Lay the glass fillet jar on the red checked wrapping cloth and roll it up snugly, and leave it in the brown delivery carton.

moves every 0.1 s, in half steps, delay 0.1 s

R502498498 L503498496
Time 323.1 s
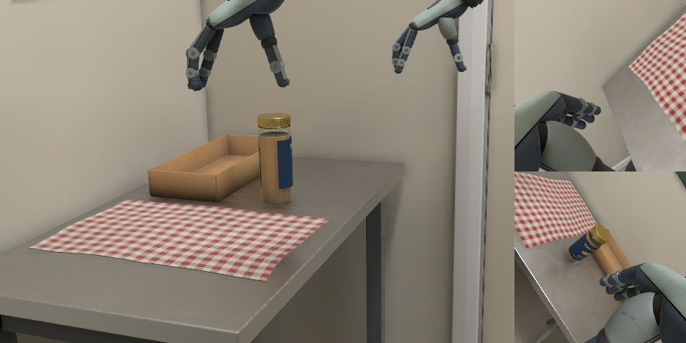C514 R564539558499600500403499522080t513490603i518589604m503590605r489590602e584469497 L490530470501600499597499478081t513510603i518411604m503411605r489410602e548477405

B504500494
B512501479
B523502460
B531503447
L494504501 B534503443
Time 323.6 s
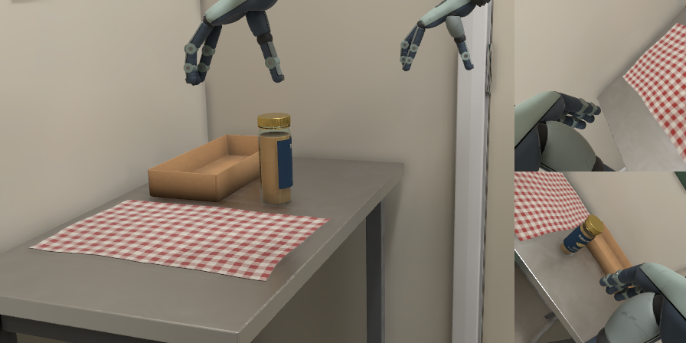C514 R570538563499600500405499532080t513490603i518589604m503590605r489590602e583469501 L487529482500600499595499468081t513510603i518411604m503411605r489410602e537477413

R496500497 B529502450
B521501465
B509500485
hold
hold
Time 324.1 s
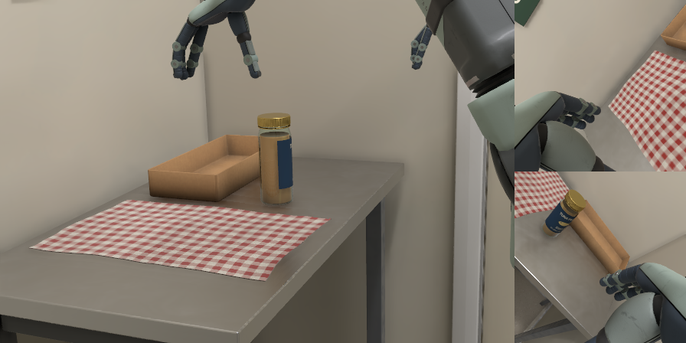C514 R574539569499600500409499542080t513490603i518589604m503590605r489590602e582468505 L484530497500600499591499458081t513510603i518411604m503411605r489410602e527477422

hold
hold
hold
hold
hold
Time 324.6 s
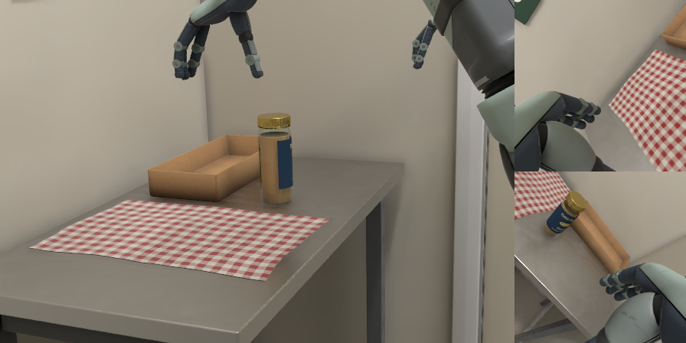C514 R574539569499600500409500541080t513490603i518589604m503590605r489590602e582469505 L484530497501600499591499458081t513510603i518411604m503411605r489410602e527477422

hold
hold
R498498498
R488500498495502505500 L501504494500502500500t500497501i500503501m500504500r500504500
R476502498488506512500 L502510490500506500500t500493501i500507501m500507500r500507500
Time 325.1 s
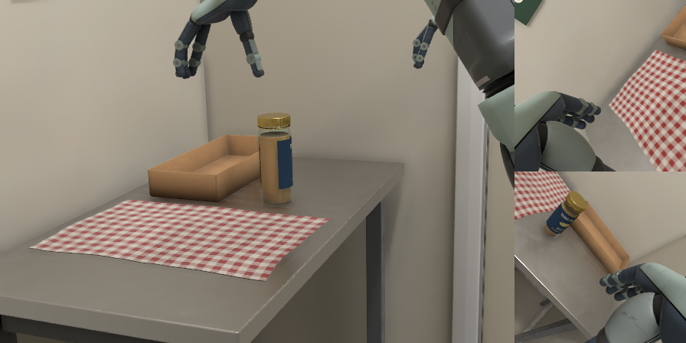C514 R573539568498600498409499542080t513490603i518589604m503590605r489590602e582469505 L484530497500600499591499458081t513510603i518411604m503411605r489411602e527477422

R464504498481510519500 L502516484500508500500t500490501i500510501m500510500r500510500
R452504499476512523500 L503520478500512500500t500489500i500511500m500511500r500511500
R448506498474512524500 L502526474502514500500t500489500i500510500m500511500r500511500
R446506498472514526500 L502532472502516500500t500496500i500502500m500502500r500506500
R448508496474514526500 L503534470500518500500t501479499i500511500m500507500r500505500
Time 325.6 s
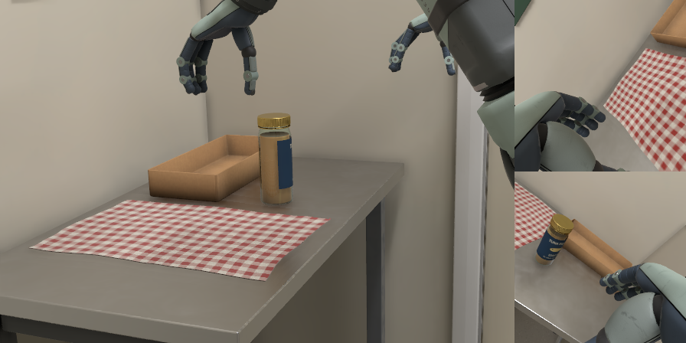C514 R560540568478595478415492552080t513490603i518589604m503590605r489590602e587469512 L484536492500600499586500448057t513495605i518426606m503425605r490426602e521477413

R448508498474514526500e532506531 L505536468500520500500t500497500i500502500m500502500r500501500
R448508498474512526500e534506532 L503536468500518500500t500499500i500503500m500504500r500503500
R448506496474512526500 L503534470500518500500
R446510496474512526500 L503534468500518500500
R444510495472514524500 L503536468500518498500m500501500
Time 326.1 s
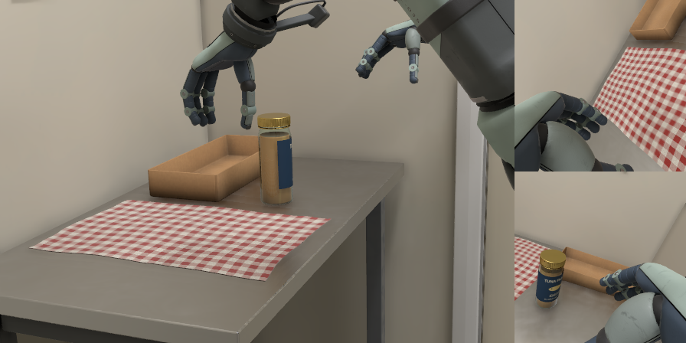C514 R545542567454579460424487564080t513490603i518589604m503590605r489590602e593472521 L485546484500600499576500435050t513492605i518429606m503429605r490429602e514479402

R446510496474514524500 L503536470500518498500
R446508496474514526500 L503536468502520500500
R448508496474512526500 L503534468502518500500
R448510496474512526500 L503534468500518500500
R446510496474514526500 L503536470500518500500
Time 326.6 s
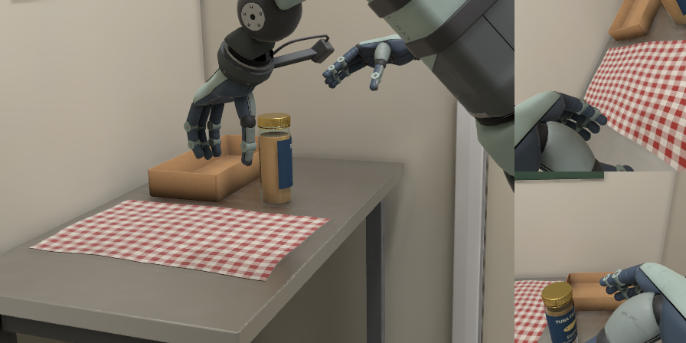C514 R530544566433555450435489575080t513490603i518589604m503590605r489590602e594477531 L486555477500600500564500423050t513492605i518429606m503429605r490429602e508483392

R444510495474514524500 L503534470500518500500
R444510493474514524500 L503534468500518500500
R446510494474512524500 L501534470500518500500
R447510492474512526500 L502530474500516500500
R446510494474512524500 L501524478500514500500e482526475
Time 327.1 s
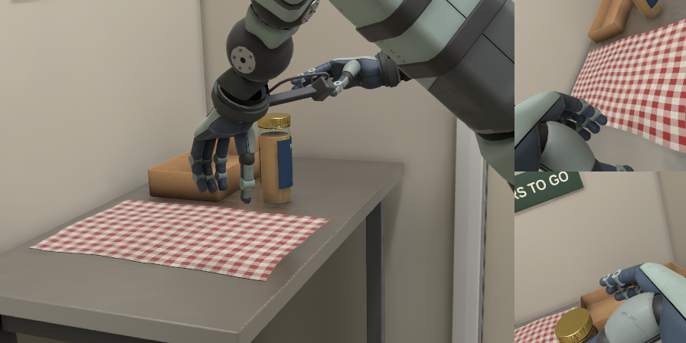C514 R515545565418525448446495584080t513490603i518589604m503590605r489590602e592486541 L486564470500600500550500414050t513492605i518429606m503429605r490429602e504488384

R454508495479512521500 L503518482500510500500
R466506495483508516500 L502512486502506500500
R484502496491504509500
R497498495 L503500496500502500500
hold
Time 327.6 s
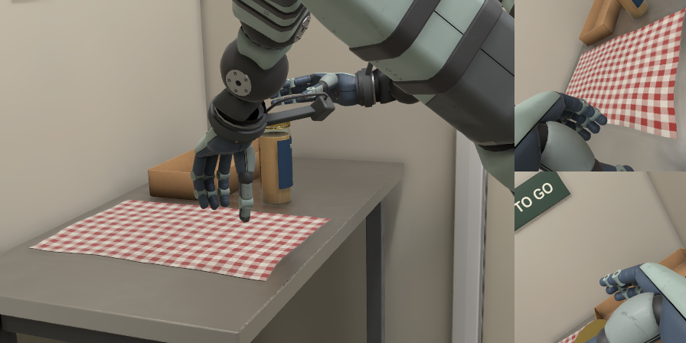C514 R508546565413509451451500587080t513490603i518589604m503590605r489590602e590492546 L486567468500600500546500411050t513492605i518429606m503429605r490429602e502491381

hold
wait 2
R501498496 L501498496
R501498494
hold
hold
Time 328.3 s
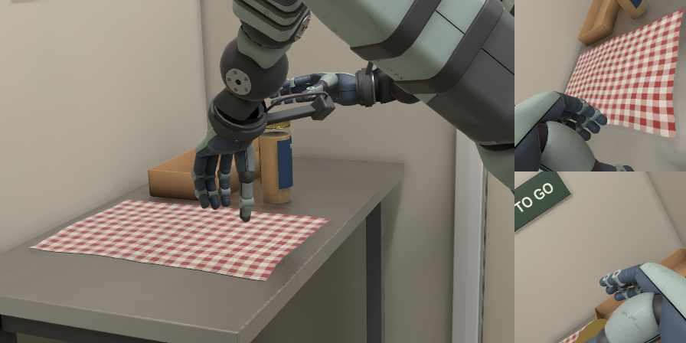C514 R508546564413509451451500587080t513490603i518589604m503590605r489590602e590492546 L486567467500600500545500411050t513492605i518429606m503429605r490429602e502491381

hold
R499512496t500501500i500499500r500498500
R495528493t500507502i500496501m500498500e497526520
R489548490t500501500i500499500m500499500r500499500e501546535
R485564490m500498500
R484572487i500501500m500499500
